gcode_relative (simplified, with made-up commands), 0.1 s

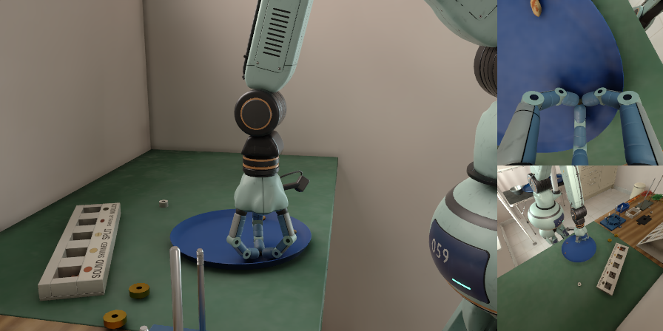R 355 -113 4, 0 0 -100, 12 99 0, 7, tips 0 -11 133, 10 6 132, -10 6 133. Base. Camera 523 631 363, -19 -95 -25, -98 20 0

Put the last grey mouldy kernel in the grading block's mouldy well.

G91 G1 X-0.4 Y0.2 Z-0.5 A0.0 B0.0 C0.0 S1.0
M100 (thumb) 0.0 1.2 0.0
M100 (index) 4.0 2.3 -0.1
M100 (middle) 1.1 -0.7 -0.1
